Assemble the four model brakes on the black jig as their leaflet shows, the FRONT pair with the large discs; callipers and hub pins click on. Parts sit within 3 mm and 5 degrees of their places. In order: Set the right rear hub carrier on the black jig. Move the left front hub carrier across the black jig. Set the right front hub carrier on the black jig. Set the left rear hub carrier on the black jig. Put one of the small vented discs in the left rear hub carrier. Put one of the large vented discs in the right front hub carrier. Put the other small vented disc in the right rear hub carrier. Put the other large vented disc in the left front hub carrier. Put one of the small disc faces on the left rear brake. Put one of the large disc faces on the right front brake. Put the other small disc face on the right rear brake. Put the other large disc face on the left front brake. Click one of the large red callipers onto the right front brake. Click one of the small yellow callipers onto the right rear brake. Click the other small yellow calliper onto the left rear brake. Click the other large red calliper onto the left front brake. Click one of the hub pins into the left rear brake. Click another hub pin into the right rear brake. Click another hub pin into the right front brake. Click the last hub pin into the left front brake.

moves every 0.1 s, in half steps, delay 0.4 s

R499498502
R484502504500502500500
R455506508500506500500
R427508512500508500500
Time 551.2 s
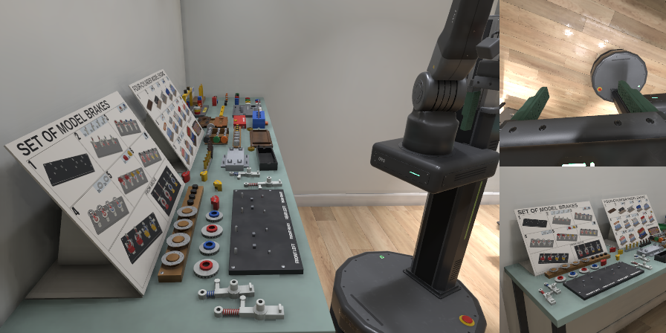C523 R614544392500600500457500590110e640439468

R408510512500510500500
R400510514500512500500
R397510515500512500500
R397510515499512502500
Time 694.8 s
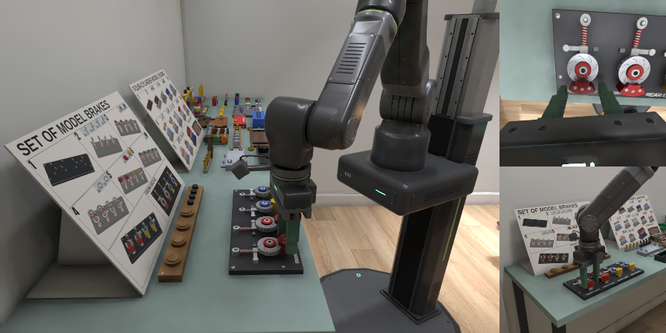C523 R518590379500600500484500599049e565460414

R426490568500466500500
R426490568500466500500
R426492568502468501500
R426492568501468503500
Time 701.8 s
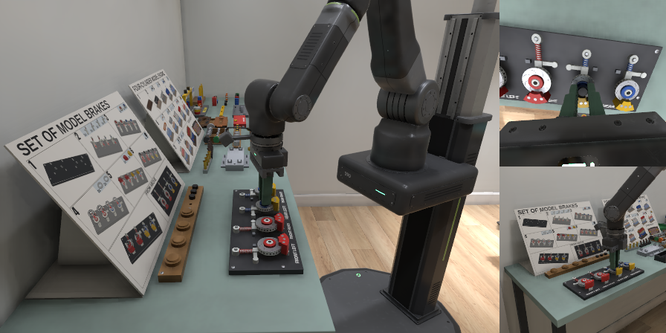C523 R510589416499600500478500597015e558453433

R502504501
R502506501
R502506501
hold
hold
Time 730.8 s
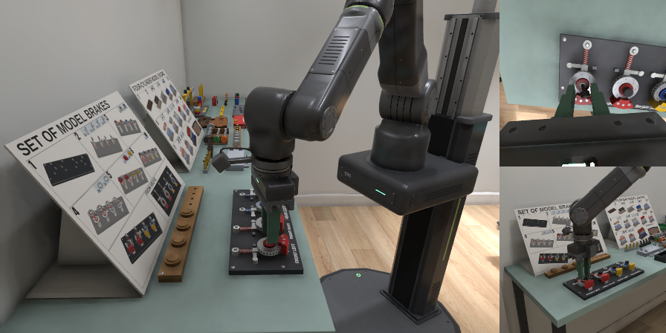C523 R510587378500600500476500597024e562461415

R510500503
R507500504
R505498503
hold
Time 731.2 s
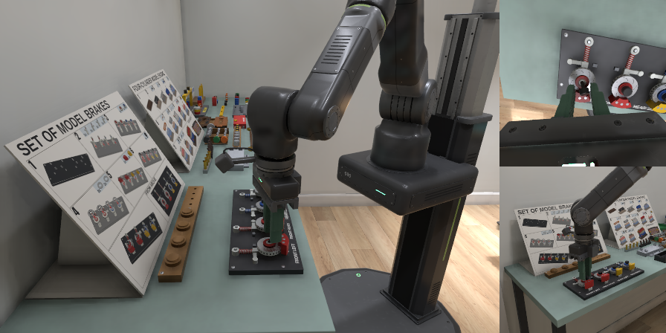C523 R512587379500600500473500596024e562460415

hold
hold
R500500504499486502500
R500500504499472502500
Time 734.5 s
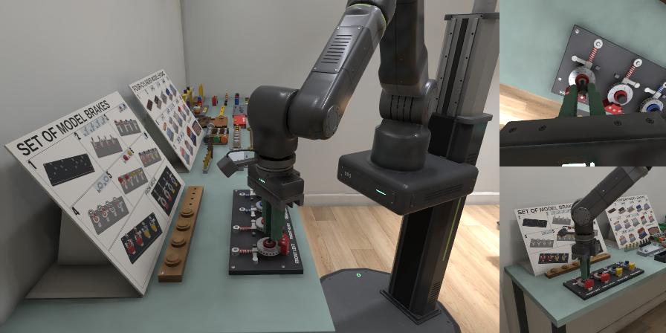C523 R512587379500600501451500587016e562460416

R496500500
R497502498
R497502498
R496502500
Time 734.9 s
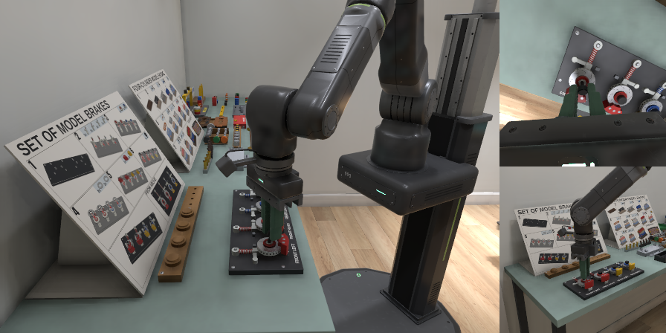C523 R511587379500600500451500587016e562460416

hold
hold
hold
R500502500499500502492
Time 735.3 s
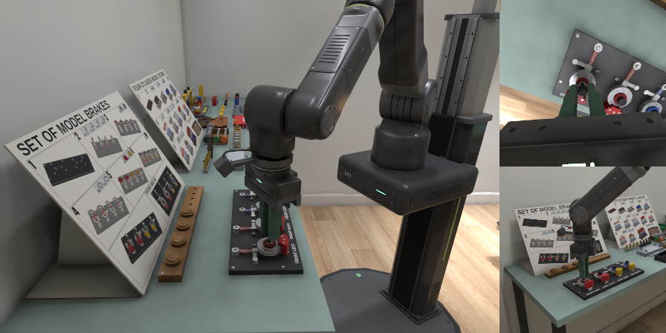C523 R510587378500600500451500587016e562460415

R502500501500500500492
R501500503500500500492
R501500503
R502500504
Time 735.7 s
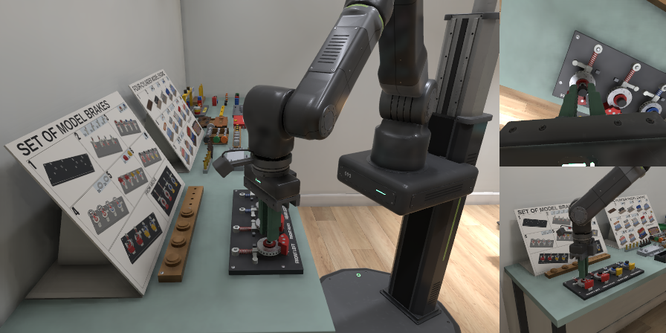C523 R510587378500600500451500587016e562461415

hold
R505500503
R505500503
R505500503
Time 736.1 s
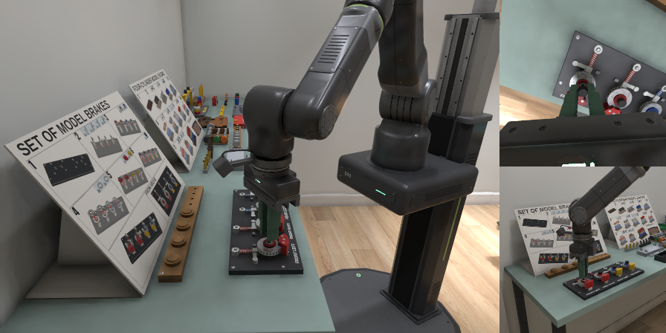C523 R510587378500600500451500587015e562461415

R502500504
R501500503
R502502501
R502502501
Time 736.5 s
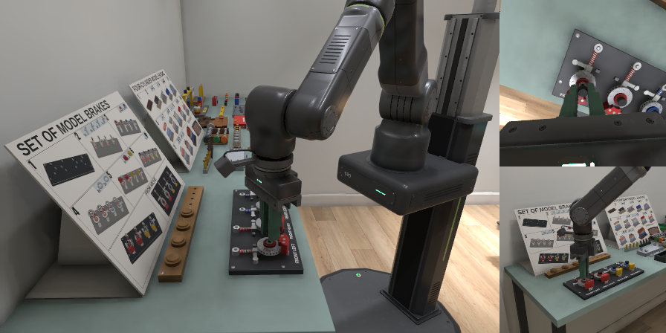C523 R510587379500600500451500587015e562460415

hold
hold
R501500503500500500507
R499500502
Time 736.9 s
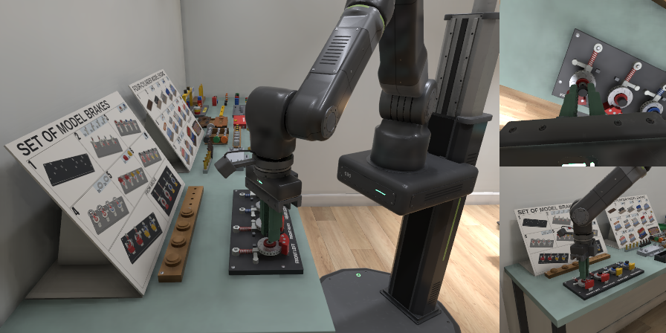C523 R511587379500600500451500587015e562460415

hold
R497502501
R498504499
R500504500
R500506500499500502507
R500506500
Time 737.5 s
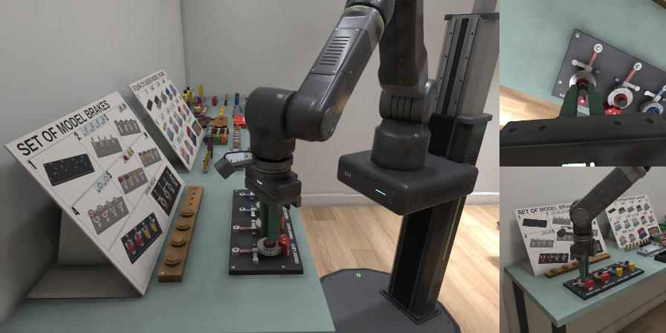C523 R510587379500600500451500587015e562461415

hold
R501504503498500499500
hold
hold
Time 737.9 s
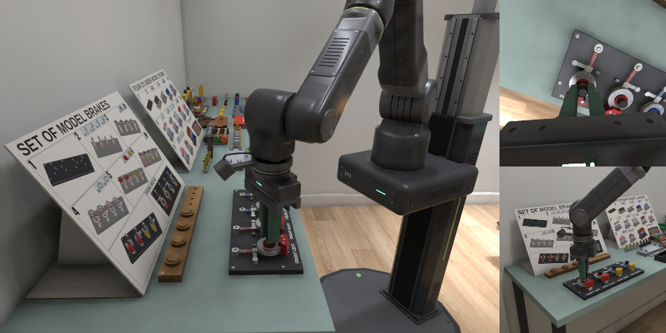C523 R510588378500600500451499587015e561461415

R502502501500500500490
R502504501
R502508501
R501512503
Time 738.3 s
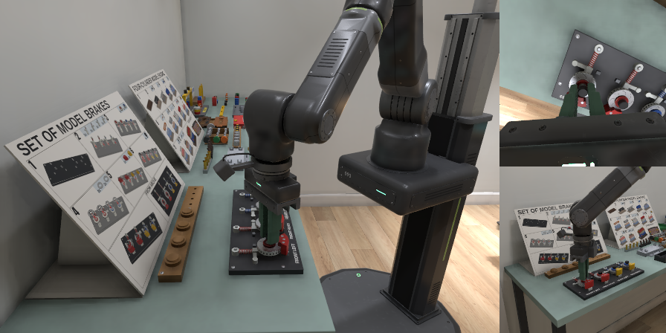C523 R510588378500600500451500587015e561461415

R501516503
R501520503
R501520503
hold
R502504501
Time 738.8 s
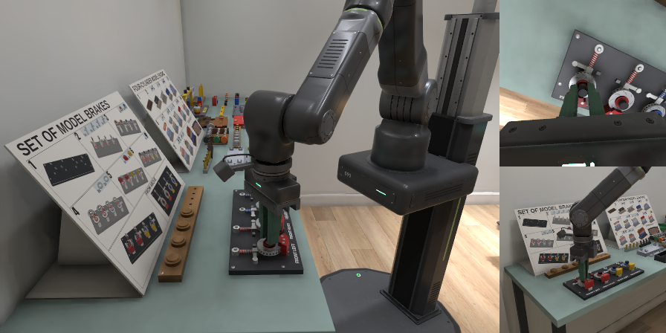C523 R510589378500600500451500587015e561462414

R502496501
R501492503
R501488503
hold
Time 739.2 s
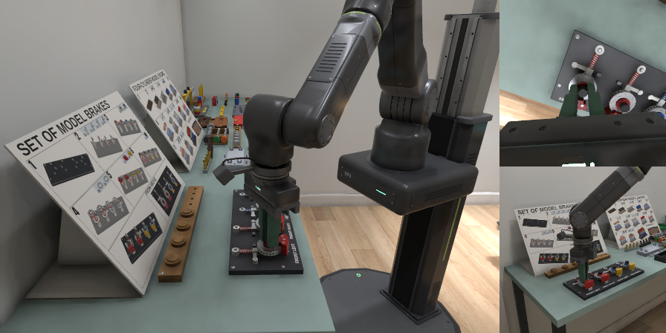C523 R510590378500600500451500587015e560462414

hold
hold
R502502501
R502508501
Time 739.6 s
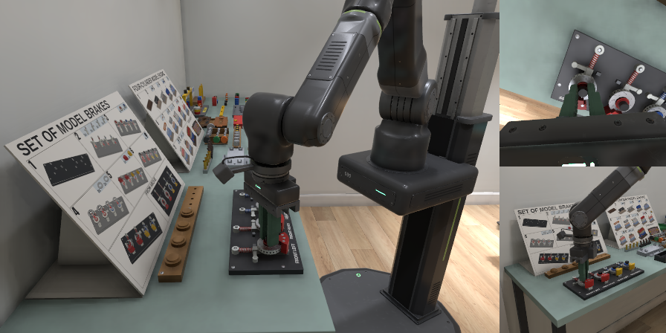C523 R510589378500600500451500587015e561462414

hold
hold
hold
R501500503500500500535
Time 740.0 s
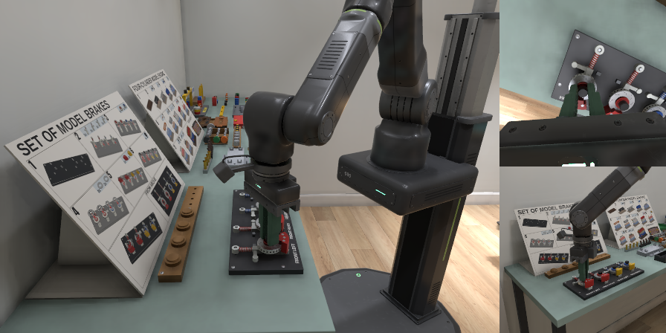C523 R510590378500600500451500587015e561462414

hold
hold
hold
hold
hold
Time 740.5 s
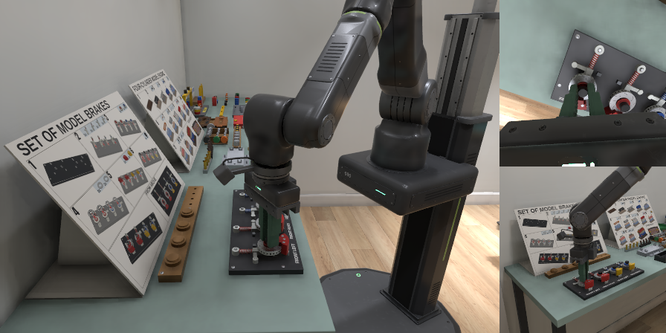C523 R510590378500600500451500587015e560462414

hold
hold
R502486501
R501466503
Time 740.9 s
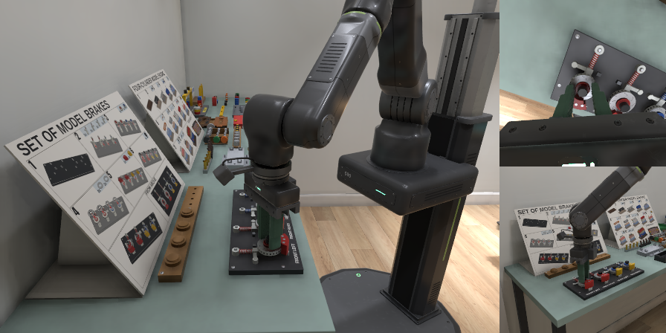C523 R510590378500600500451500587038e560462414

R503448511499506502500
R504436524500514500500
R509438536500522500500
R510454546500530500500
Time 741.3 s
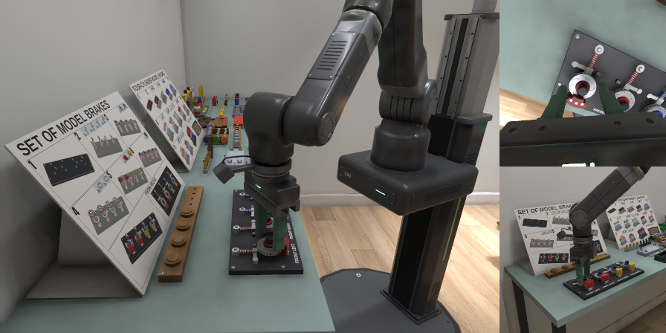C523 R510588378500600500451500587050e561462414

R509464550500532500500
R509468550500532500500
R511470548500532500500
R510472546501530498500
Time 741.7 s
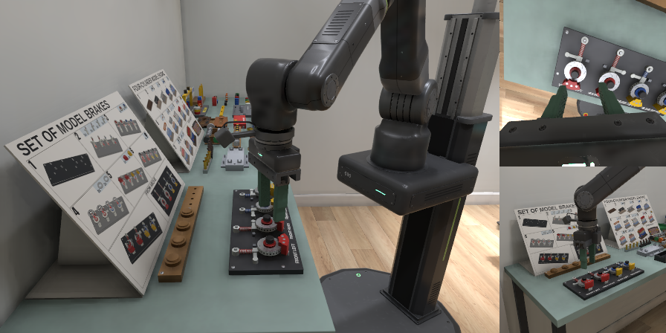C523 R511576384500600500463500593050e566454422

R508476537501524498500
R505484526502518501500
R504492516502510501500
R503494507
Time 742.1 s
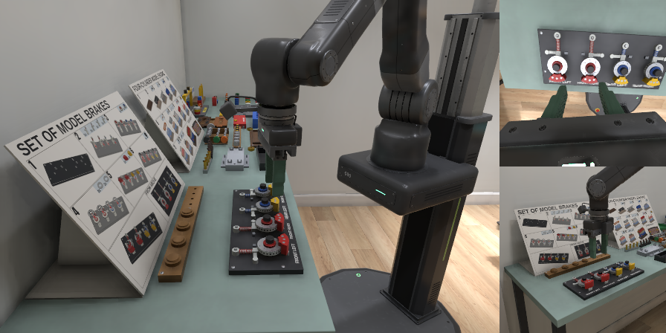C523 R513569395500600499487500599050e570448431

hold
hold
hold
hold
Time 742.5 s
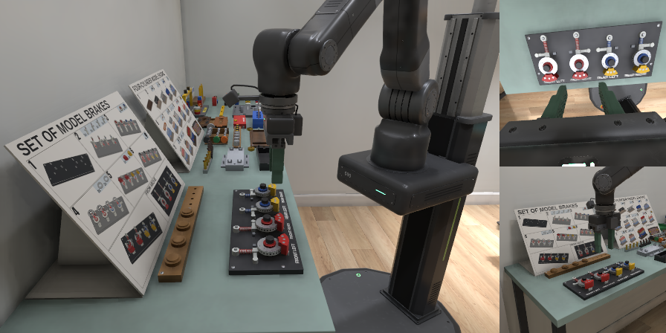C523 R514566400500600500498500600050e573445435

hold
hold
hold
hold
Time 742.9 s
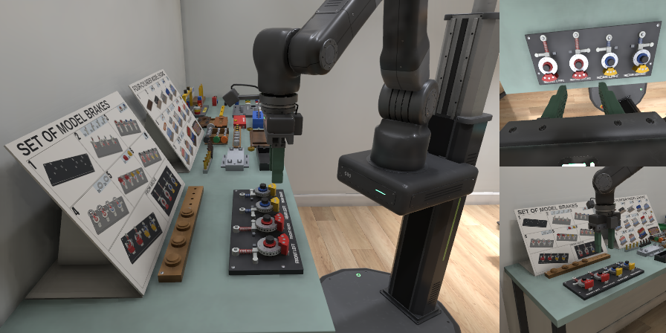C523 R514566400500600500498500600050e573445436

hold
hold
hold
hold
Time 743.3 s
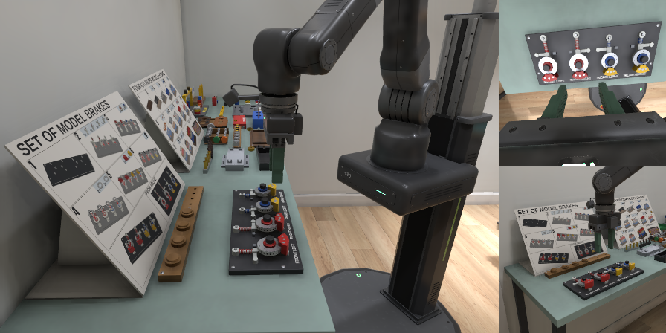C523 R514566400500600500498500600050e573445436

done
